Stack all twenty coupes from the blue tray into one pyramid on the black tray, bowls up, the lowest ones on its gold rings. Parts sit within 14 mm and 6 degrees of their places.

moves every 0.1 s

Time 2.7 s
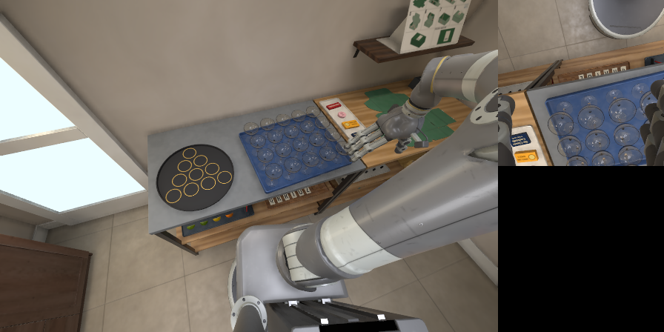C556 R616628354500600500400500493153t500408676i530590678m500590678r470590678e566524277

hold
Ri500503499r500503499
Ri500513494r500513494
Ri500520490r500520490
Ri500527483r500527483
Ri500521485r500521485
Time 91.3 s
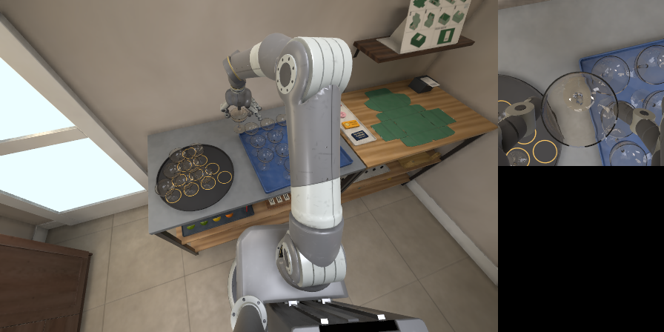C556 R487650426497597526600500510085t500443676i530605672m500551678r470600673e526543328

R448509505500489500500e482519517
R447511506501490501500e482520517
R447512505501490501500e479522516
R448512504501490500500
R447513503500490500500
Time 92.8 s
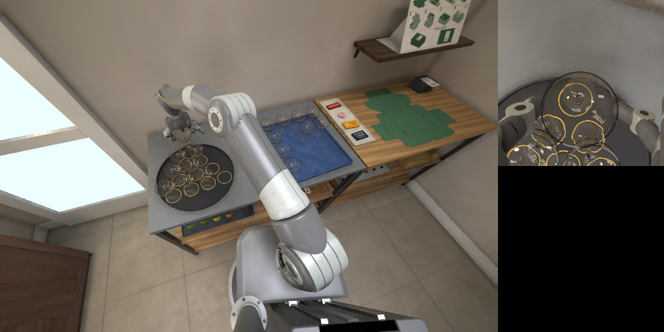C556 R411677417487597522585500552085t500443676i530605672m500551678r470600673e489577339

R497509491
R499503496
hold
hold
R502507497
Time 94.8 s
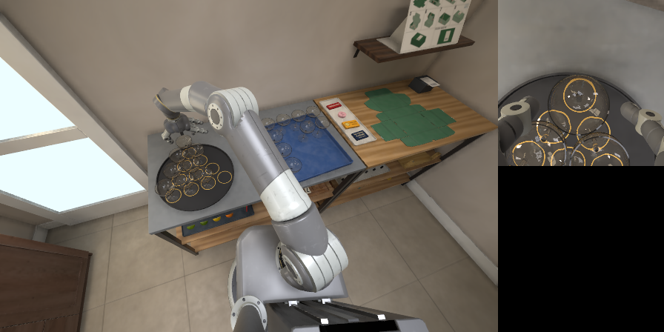C556 R412675412485596524585500552099t500438676i530623658m500560679r470623659e492570337

R539481491500496500500i500501499
R546484488499492500500
R547488488499488499500e543471497
R544492489500484499500
R539496490499482500500
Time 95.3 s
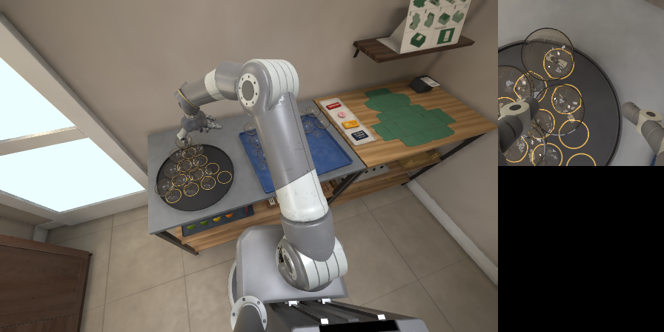C556 R435668407482596522575499566100t500437676i530624657m500560678r470624657e512553334

R535497491499482500500
R532497492499482500500
R531498492499482500500
R531498493499482500500
R532498493499482500500
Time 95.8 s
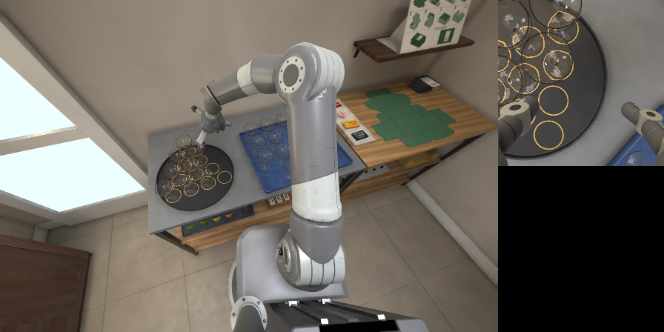C556 R451666402476596515550500586100t500437676i530624657m500560678r470624657e531548334

R533499492499482500500
R535499491500482500500
R540499490500482500500e538499497
R545498489500484501500
R550499488500488505500e541494485
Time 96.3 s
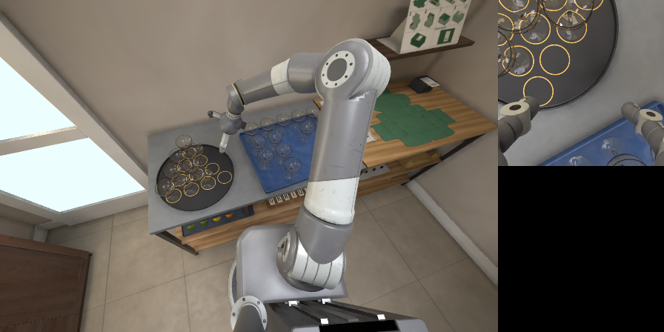C556 R474666397472596506516499599100t500437676i530624657m500560678r470624657e551547332

R552499486500493509500e539490478
R552499486501501512500e537488473
R550500486501507513500e536489470
R545501487501511512500e533493471
R540501489502513511500e532495472
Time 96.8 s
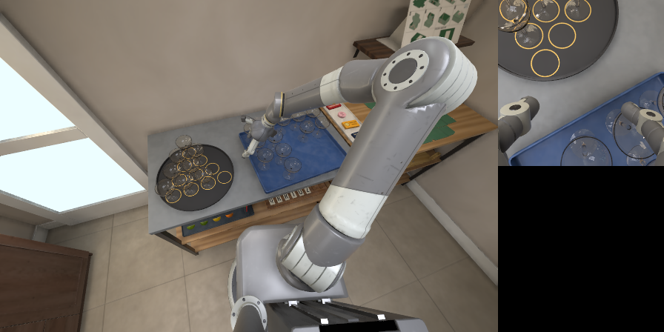C556 R500665390453588510519499598100t500437676i530624657m500560678r470624657e570541317

R536501490503514511500e536500473
R534501490503514510500e541506473
R533501489503514510500e544511471
R532502489504515510500e547516467
R533502489504515509500e550522464
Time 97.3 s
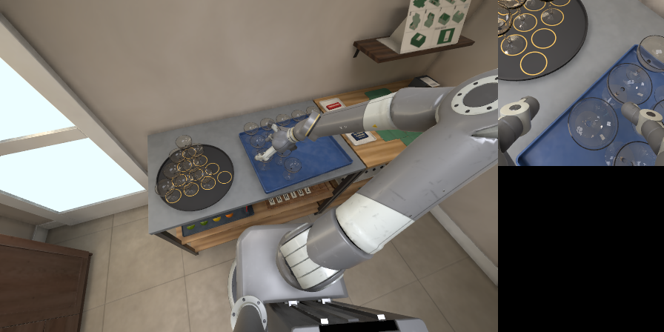C556 R519665385443576530545499589100t500437676i530624657m500560678r470624657e593544301

R534502489505515509500e550527459
R538503488506515509500e550533453
R541505486507514509500e549540446
R545508485507511509500
R546511486506507508500
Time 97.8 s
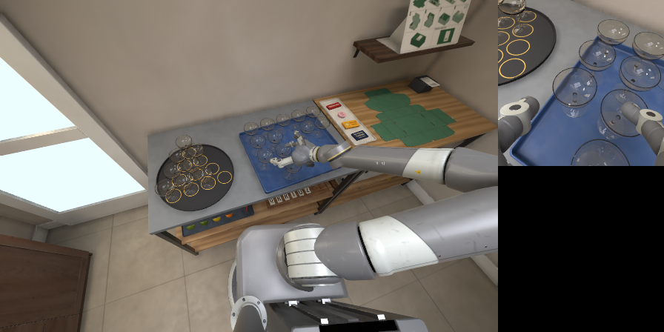C556 R538667379442563551566500575100t500437676i530624657m500560678r470624657e619563275

R540512489504504504500
R531513492
R521512494
R513509497
R507505499
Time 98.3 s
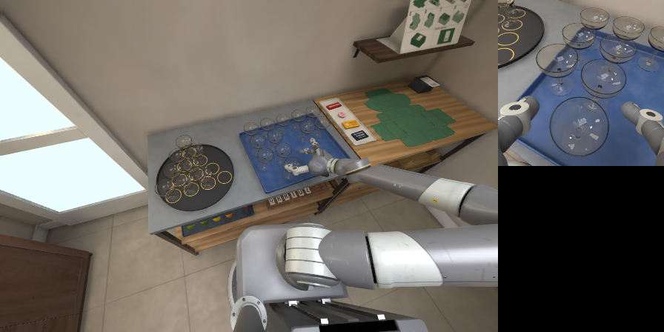C556 R556673374441557557570499572100t500437676i530624657m500560678r470624657e625573262

hold
hold
R498519500t500501500m500499500
R498536500t500504500i500498501m500496500r500499501
R499533500500500501500i500501500m500498500r500500499
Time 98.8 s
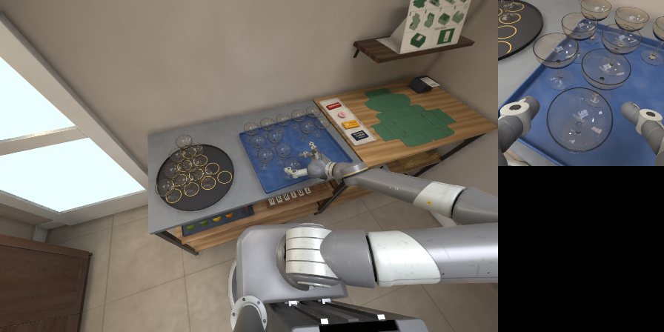C556 R556679374441558557569500572099t500438676i530624657m500560678r470624657e629580265

R501519500t500511500m500490500
R500508499t500510500m500489500
Rt500502500m500489500
R500501500t500496500i500499501m500498500r500504496
Rt500500499i500494505m500494499r500501499
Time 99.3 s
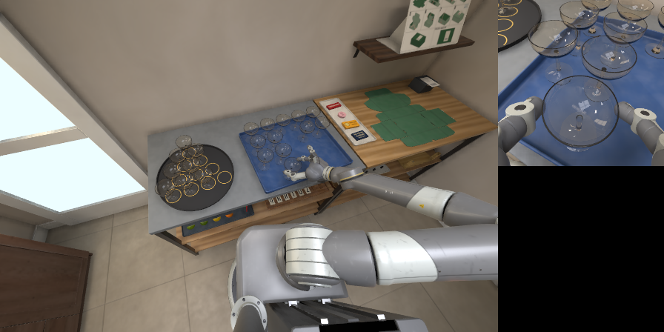C556 R556687374441557557570500572086t500443676i530625657m500552679r470619662e631585266

Rt500502500i500493506m500495499r500497502
Rt500506500i500492506m500493499r500496503
Rt500507500i500492506m500493500r500497503
Ri500492506r500499500
Ri500492505
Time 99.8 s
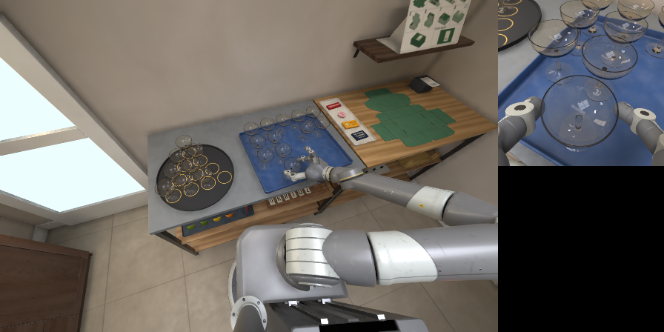C556 R556687374441557557570500572085t500444676i530613666m500551678r470611668e631585266

R500499500i500492505m500492500r500497502
R499494500i500492505r500492505
R498487498
R494477494500498500500i500494503m500492499r500496502
R490469490500494500500r500497501
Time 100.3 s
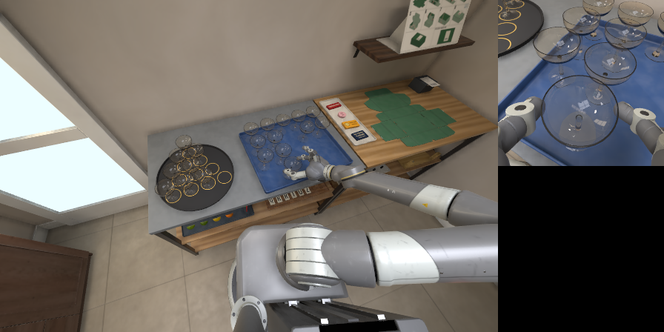C556 R555681373440557556569500573085t500444676i530603672m500551678r470604672e628580264

R484469487500489500500r500497501
R478473485500484500500
R475479486500481500500
R475485488500481501500
R475490489500481501500
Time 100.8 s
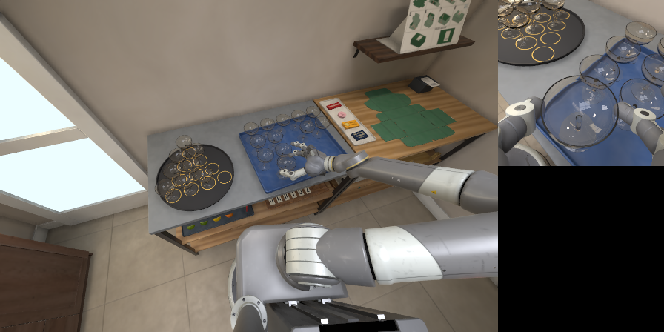C556 R543668365427558537546500589085t500444676i530600673m500551678r470601673e622566268

R475493490500481500500
R475495493500481500500
R474497494500481501500
R473498496500481501500
R472498498500481500500
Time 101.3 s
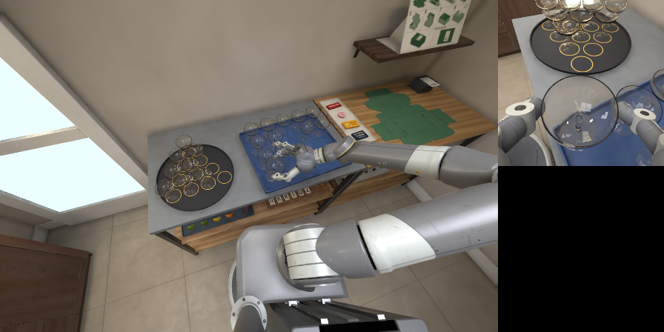C556 R529666360418557509511500599085t500444676i530600673m500551678r470601673e619565283

R471499502500482500500
R470500504500482500500
R469500507500481500500
R467500511500482500500
R463501516500482500500
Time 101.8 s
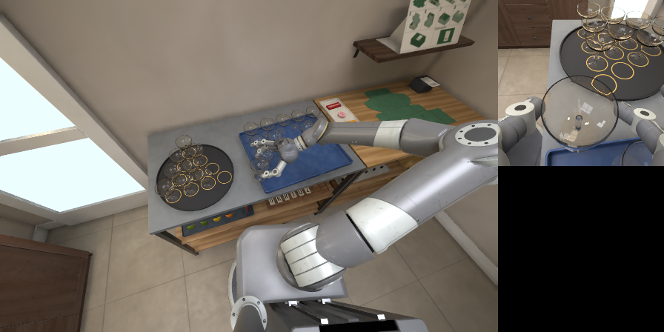C556 R512666362420557480476500597085t500444676i530600673m500551678r470601673e612570308

R460502519500483500500
R456503522500489500500
R453503524501495500500
R453503526
R453505527
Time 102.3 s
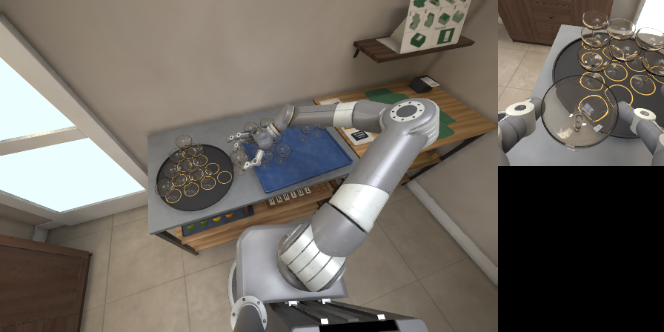C556 R488667374426557465458500591085t500444676i530600673m500551678r470601673e595577334

R454507527
R454509525e470518529
R454513522e469520527
R456517518e469521524
R463519513e474520519
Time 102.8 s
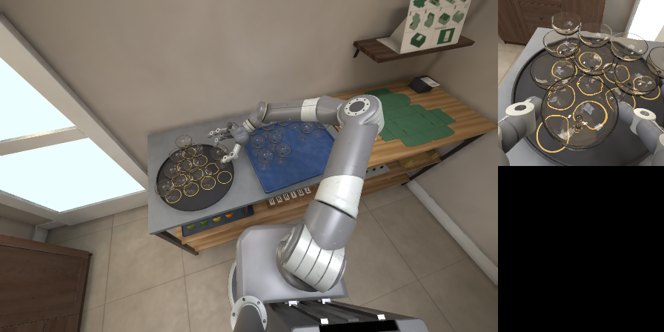C556 R465673385426557465457500590085t500444676i530600673m500551678r470601673e577588350

R472520507
R483516503
R490511501
R496505500
R499502500500501500500
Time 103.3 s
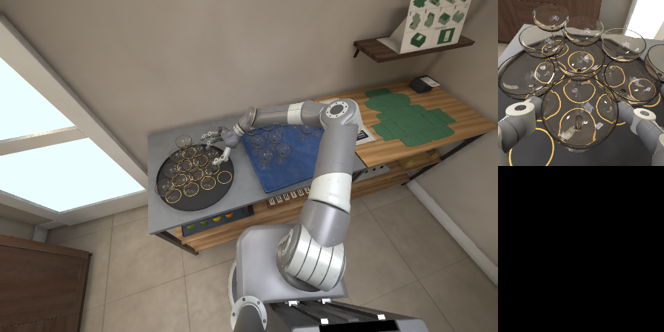C556 R453682387425557466458500591085t500444676i530600673m500551678r470601673e570594355

hold
hold
R499507498
R496513497
R496512498
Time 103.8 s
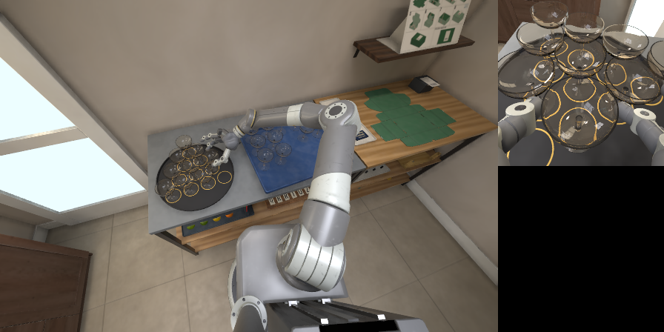C556 R452685387425557466459500591085t500444676i530600673m500551678r470601673e569596355

R498507499t500504500m500494500r500499501
R500502499500500499500t500501500m500498500r500499500
R500499500501500498500t500499500m500501500r500500499
R500499500t500498500m500502500r500501500
Rt500496500m500503500r500501500
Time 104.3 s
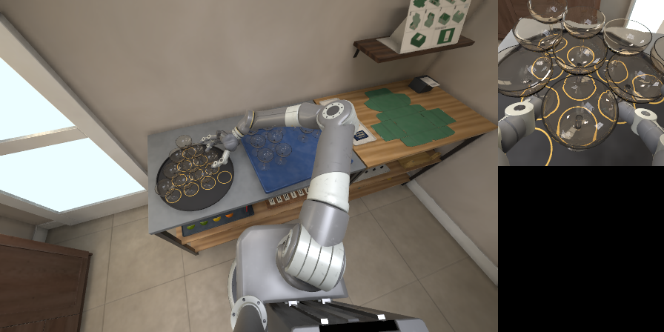C556 R451686387426559467459500591088t500442676i530600673m500553678r470601673e568596356

Rt500495500m500504500
Rt500497500i500512493m500506500r500511493
R501496500i500515491r500516490
R503490500i500515490r500516490
R504481501i500512492m500501500r500512491
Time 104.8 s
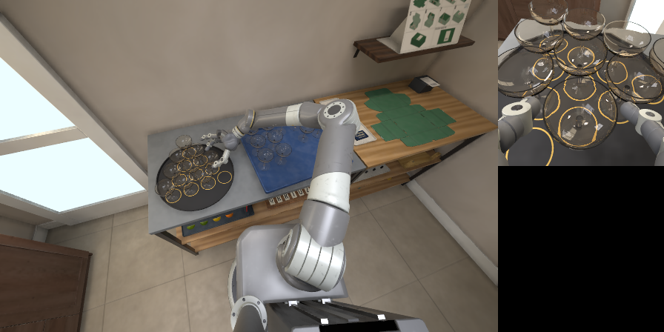C556 R452684387426559467459500591097t500439676i530613665m500559678r470616664e569594355

R504475501t500498500i500509494m500502500r500508494
R513474502i500507495r500504496
R526476503500502499500
R538479504501506497500i500502498r500505496
R546483504502510495500
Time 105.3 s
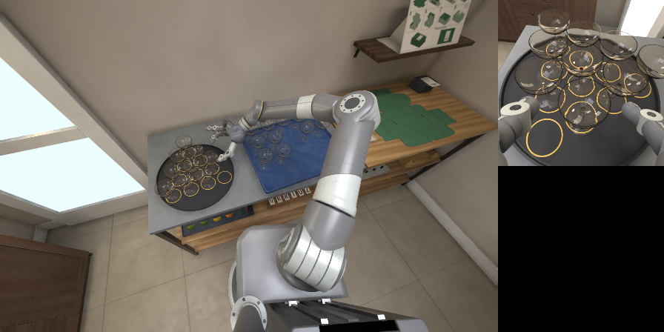C556 R460673388426560469462500592100t500438676i530623659m500561678r470620661e576582348

R548488504502513493500e528468469
R548492504501515492500i500503497e524468468
R546494504501515492500e516468469
R543496504501515492500
R541497504500515492500
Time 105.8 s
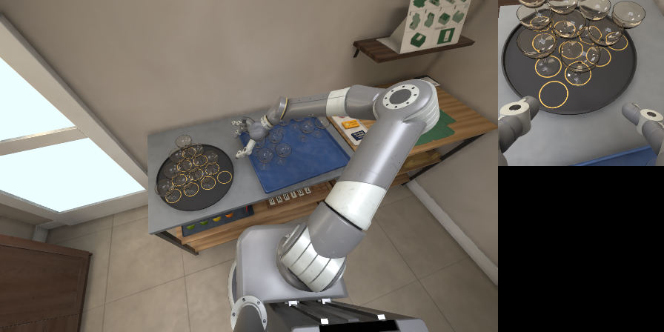C556 R488667392431572494490500600100t500438676i530622659m500561678r470625657e588564331

R540498504500515491500
R539499504500515491500
R538499503499515492500
R539500504498515492500
R541501505498515491500
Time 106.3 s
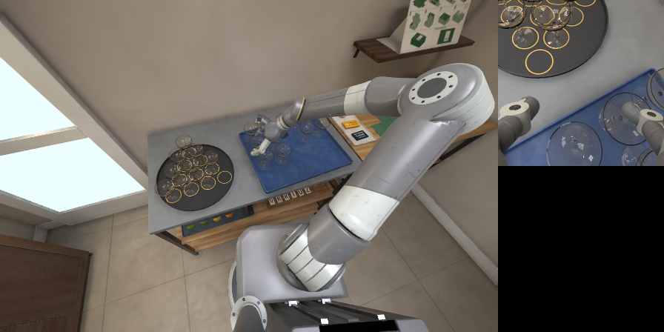C556 R511667394443582511520500598100t500438676i530622659m500561678r470625657e586550318

R542502505498515491500
R544503505497515492500
R546506506497514493500
R547509507497513493500
R540512505498509495500
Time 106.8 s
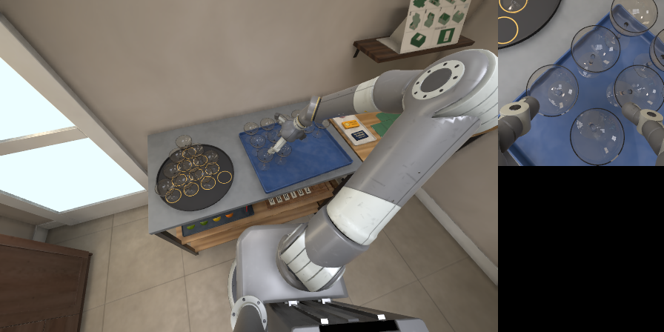C556 R536670398460589520546500589100t500438676i530622659m500561678r470625657e580542312

R531513504499505497500
R522512503
R513509502
R506506500
R501502500500500499500
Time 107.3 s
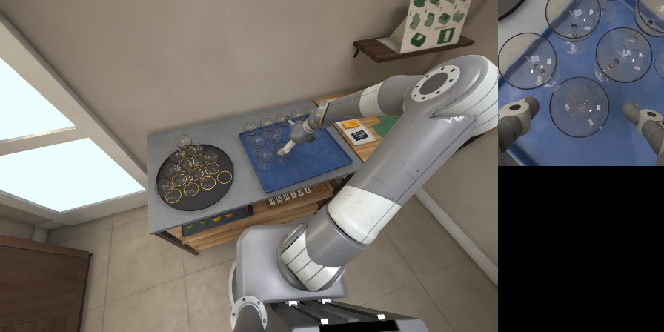C556 R546675399463590521550500587100t500438676i530622659m500561678r470625657e584545314

hold
hold
R500513500i500502498
R500526500t500503500i500501499m500495500r500497502
R500526500i500502498m500497500r500499500
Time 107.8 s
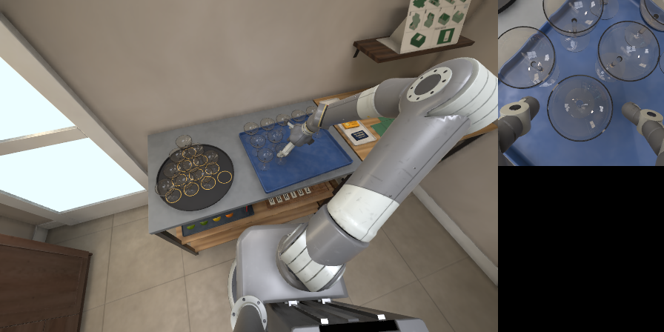C556 R546681400463591521550500587099t500438676i530622660m500560678r470624658e585548317

R500517500t500511500i500503497m500490500r500501499
R499507499t500510500m500488500
R500502500t500509500m500488500
Rt500495500m500499500
Rt500497500i500502498m500495499r500497503
